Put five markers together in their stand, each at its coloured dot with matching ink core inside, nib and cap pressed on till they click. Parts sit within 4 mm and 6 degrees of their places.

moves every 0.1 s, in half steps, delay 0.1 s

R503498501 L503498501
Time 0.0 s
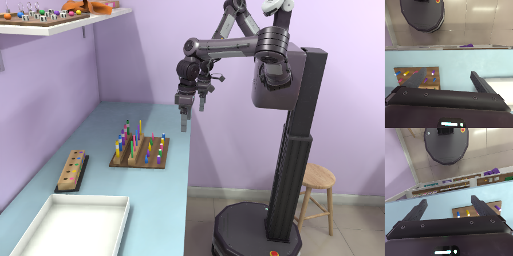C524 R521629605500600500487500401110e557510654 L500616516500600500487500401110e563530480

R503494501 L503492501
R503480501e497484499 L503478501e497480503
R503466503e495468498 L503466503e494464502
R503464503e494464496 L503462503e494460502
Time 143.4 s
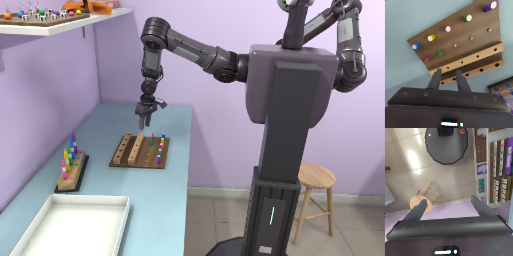C524 R606622604500600500401500515110e654503566 L451652583487599508448500415036e470533522

L525540511500504500500
L510524503
L504510499
L501502497
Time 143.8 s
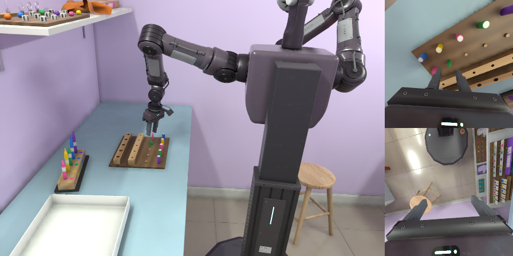C524 R606622604500600500401500515110e654503566 L458661587487599508444500417036e467538528

L501500497
hold
hold
hold
hold
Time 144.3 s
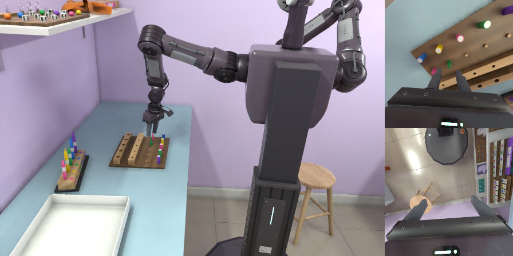C524 R606622604500600500401500515110e654503566 L457662587487599508444500417036e467539529

L501498497
hold
L499498496
hold
L501498497
hold
L501500497
L501510497
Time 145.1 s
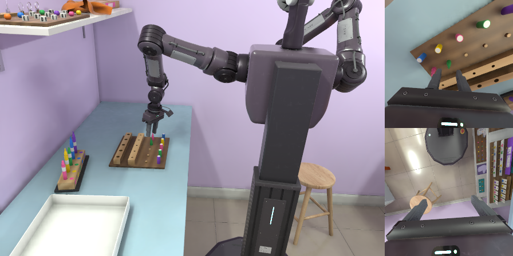C524 R606622604500600500401500515110e654503566 L457662586487599509444500417036e467539529

L501522497500500500486
L501536497
L501544497
L501536497
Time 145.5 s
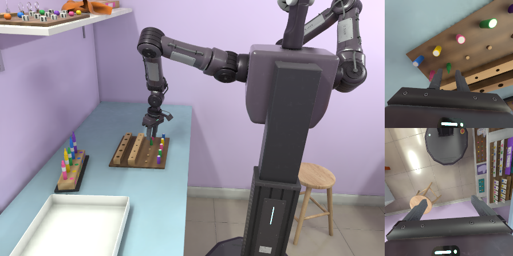C524 R606622604500600500401500515110e654503566 L457669586487599508444500417025e466541531

L501522497
L501508497
L501500497
hold
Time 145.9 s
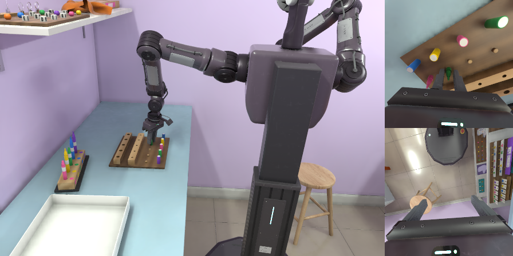C524 R606622604500600500401500515110e655503566 L457673586487599508444500417022e465545534

L501498497500500500478
hold
hold
hold
hold
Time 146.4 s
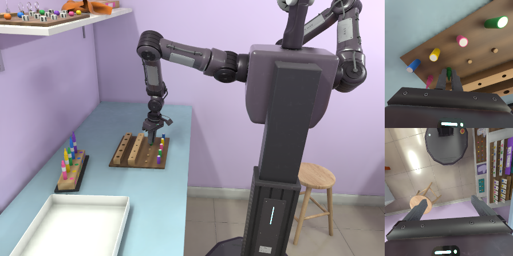C524 R606622604500600500401500515110e654503566 L457673586487599508444500417011e465545534

hold
L502494499
L502478499
L501458496
L494442489502498499500
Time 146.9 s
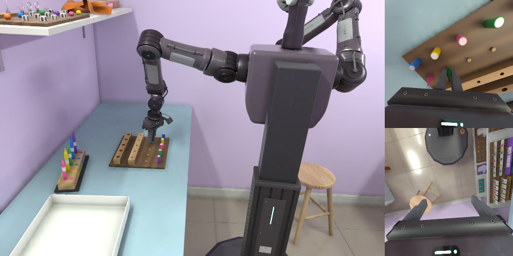C524 R606622604500600500401500515110e654503566 L457670586487599508444500417011e465543533

L481436481500496500500
L463434466500492500500
L448438452500488500500
L439444445500486500500
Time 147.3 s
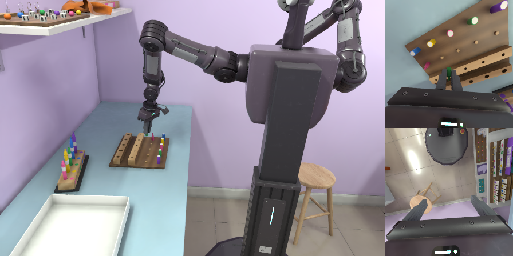C524 R606622604500600500401500515110e655503566 L451656581486599508449500414011e469535525

L435450440500484500500
L433456438500482500500
L431460439500484500500
L430462437500484500500
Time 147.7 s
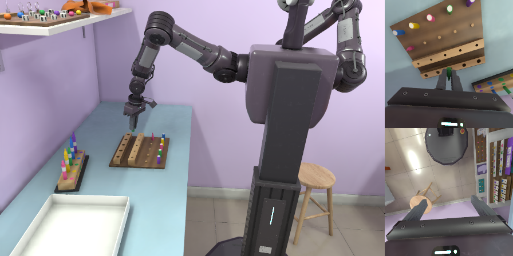C524 R606622604500600500401500515110e654503566 L436646568486599506460500409011e475526516

L430464437500482500500
L430466437500482500500
L430468437500484500500
L429468435500484500500
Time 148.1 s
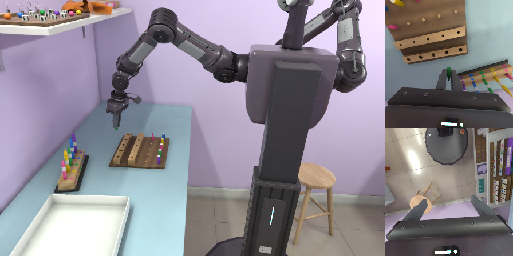C524 R606622604500600500401500515110e654503566 L420638554486599505472500404011e478524512

L427470434501482502500
L428474436499482503500
L427476434498482501500
L427480434500482500500
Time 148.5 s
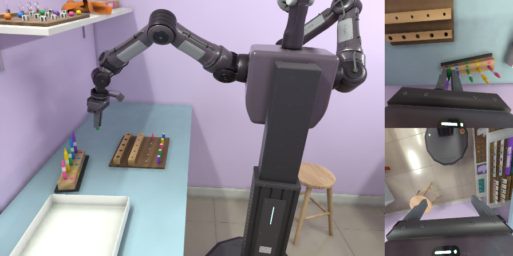C524 R606622604500600500401500515110e655503566 L403632540485599502485500401011e477525512

L427486434501482502500
L429496435501484502500
L433508440500484500500
L448524452500486500500
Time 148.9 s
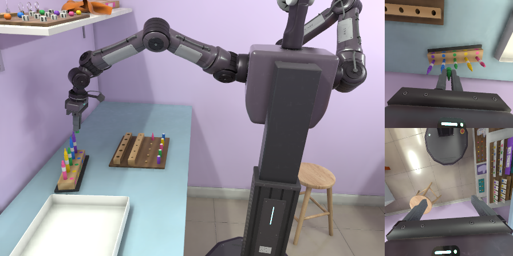C524 R606622604500600500401500515110e655503566 L387631525485599501499501400011e472532516

L464536468499492503500
L483530482499496503500
L498518494
L503508497
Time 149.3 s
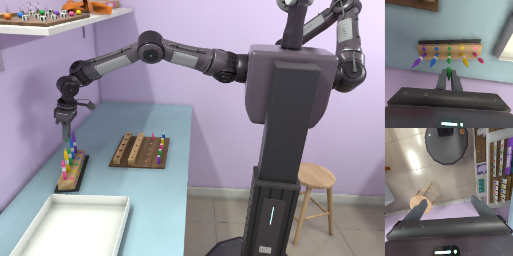C524 R606622604500600500401500515110e655503566 L380638519485599500504500400011e467543520

L503504497
hold
hold
hold
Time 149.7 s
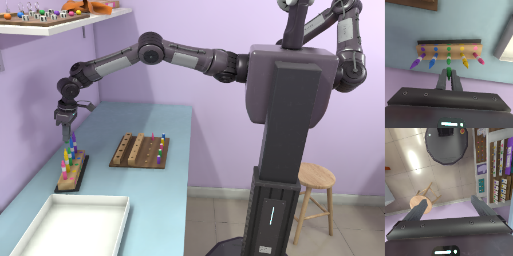C524 R606622604500600500401500515110e655503566 L380639519485599500504500400011e467544520

hold
L504498499
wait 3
L506508498
L506520500
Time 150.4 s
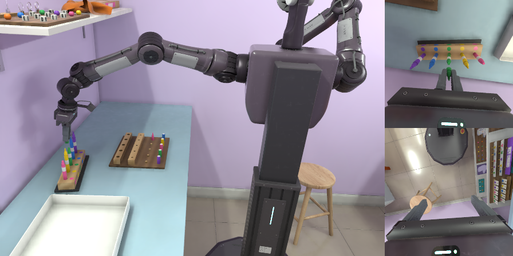C524 R606622604500600500401500515110e655503566 L380639519485599499504500400011e467544520

L506522500
L504520499
L503518497
L501514497
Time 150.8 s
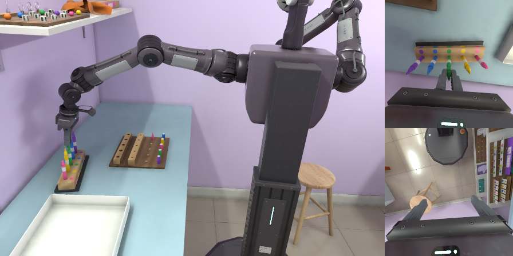C524 R606622604500600500401500515110e655503566 L381644520485599500504500400011e466547520

L501512497
L504512499
L504510499
L503510497
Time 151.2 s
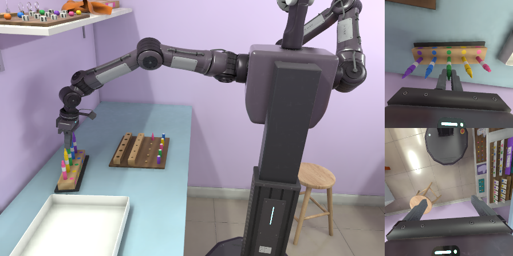C524 R606622604500600500401500515110e655503566 L381648520485599499504500400011e466549520

L503512497
L502516499
L503522501501500497500
L503526503
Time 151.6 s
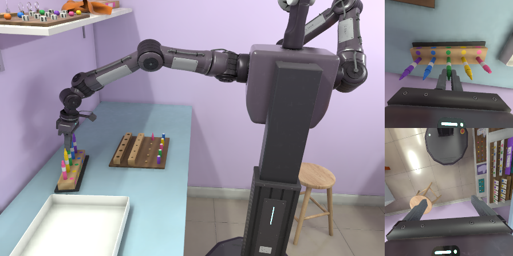C524 R607622604500600500401500515110e655503566 L381649519484599500505500400011e465551520

L501528504
L501532504499502496500
L503532503
L505530502
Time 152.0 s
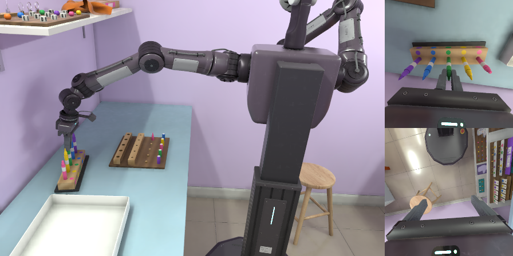C524 R607622604500600500401500515110e654503566 L380649519484599500505500400011e465553522

L505520502
L506510504499500498500
L505498502
L504488501
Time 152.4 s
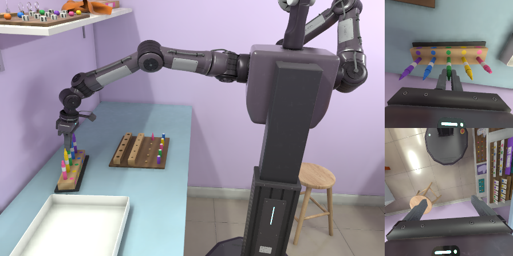C524 R606622604500600500401500515110e654503566 L380649519484599499505500400011e465552521

L506484500
hold
hold
L504496499
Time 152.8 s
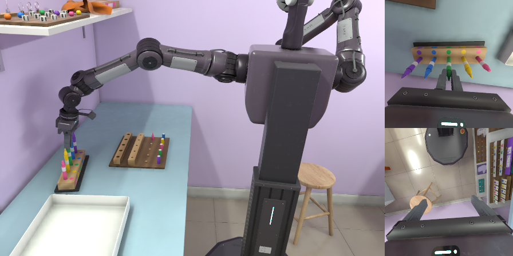C524 R606622604500600500401500515110e655503566 L380647519484599499505500400011e466549520

hold
hold
hold
hold
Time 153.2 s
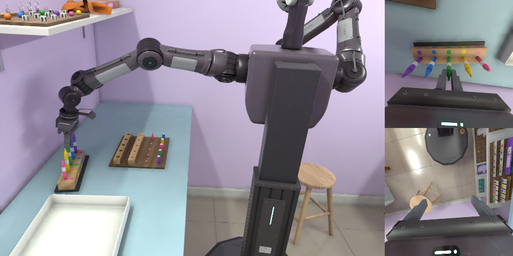C524 R606622604500600500401500515110e655503566 L380647519485599499505500400011e466549520

hold
hold
hold
L506498500
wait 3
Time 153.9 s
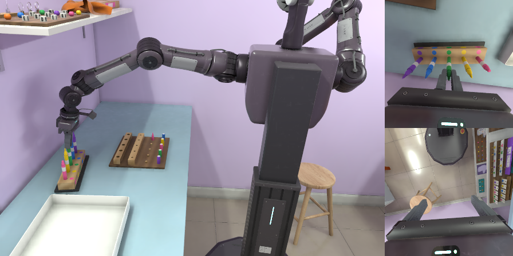C524 R606622604500600500401500515110e655503566 L381647520484599499505500400011e466549520

L504504499502500499510
L504510499
hold
hold
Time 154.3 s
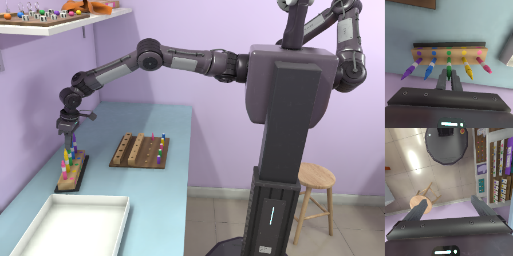C524 R606622604500600500401500515110e655503566 L381649520484599500504500400012e466550520

L503498497500500500500
L503496497500500500515
L503488497
L503478497
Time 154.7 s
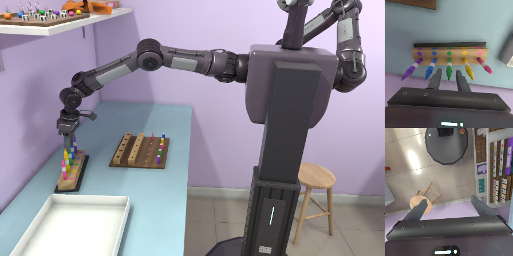C524 R606622604500600500401500515110e655503566 L381648520485599500504500400036e466550520

L503464497
L504452499
L513442508500502500500e511456501
L526442521500506500500
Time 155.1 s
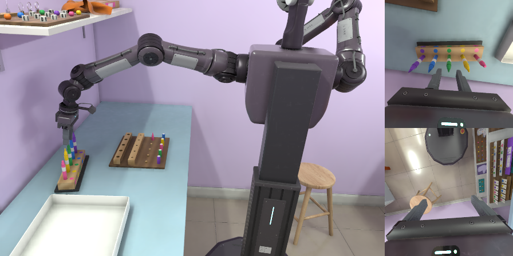C524 R606622604500600500401500515110e655503566 L381640520485599500504500400036e467545519

L545452540500510500500
L563468561502514499500
L571484571500516500500
L574498574500518500500
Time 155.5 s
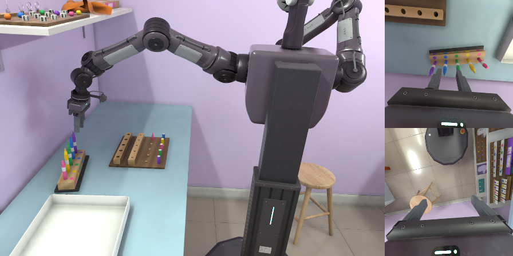C524 R606622604500600500401500515110e655503566 L392631531484599501495500400036e472532516

L574506576502518499500e516472497
L574510574502516499500e511480501
L573514572499516498500
L573516572500518500500
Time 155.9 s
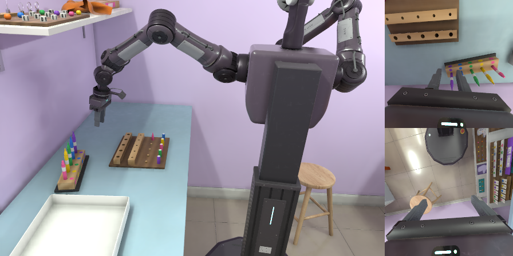C524 R606622604500600500401500515110e654503566 L408633549485599503482500402036e477525514

L573518572500518500500
L573518572502516499500
L573522572502516499500
L573522570500518500500
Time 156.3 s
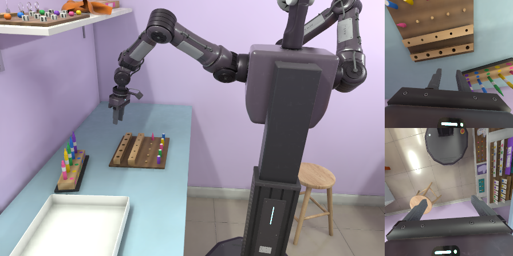C524 R606622604500600500401500515110e654503566 L424637566485599505469500405036e476524515

L573524570499518498500
L573528570502516499500
L571532571502516499500
L570532569500516500500
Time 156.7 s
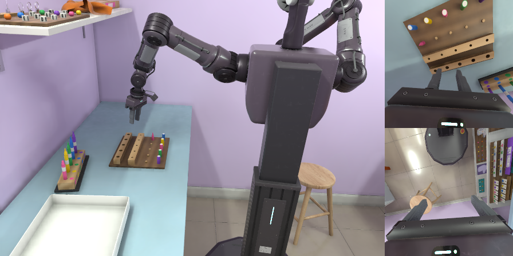C524 R606622604500600500401500515110e654503566 L440643582486599507457500410036e473528520

L569540567500516500500
L564546563500514500500
L552552552500512500500
L538552536500508500500
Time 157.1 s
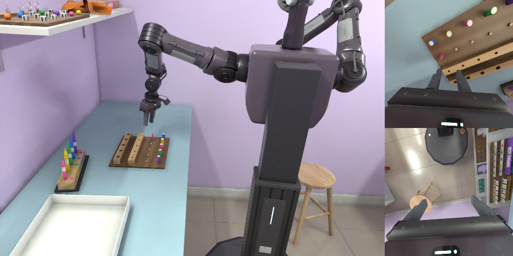C524 R606622604500600500401500515110e654503566 L454653597487599508447500415036e467537531

L520540516502504499500
L508524504
L501510497
L501502497
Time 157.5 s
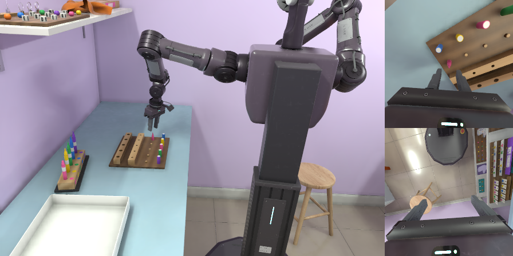C524 R606622604500600500401500515110e655502566 L458662601488599509445500417036e465544537

L501500497
hold
hold
hold
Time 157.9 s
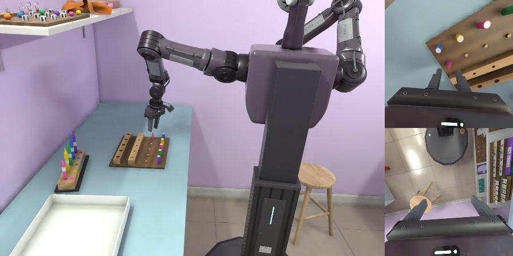C524 R606622604500600500401500515110e655503566 L458662601488599509445500417036e465544538

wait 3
L501498497
hold
hold
L501510497
L501522496500502500486
L501536497
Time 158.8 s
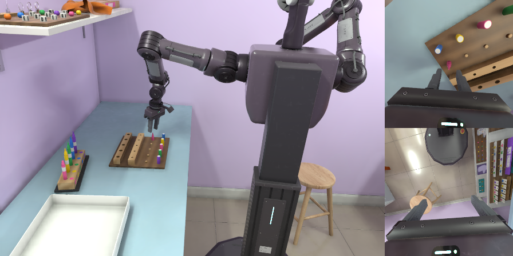C524 R606622604500600500401500515110e654503566 L458664601488599509444500417036e465545538

L501546497
L502538499
L501522497
L501508497
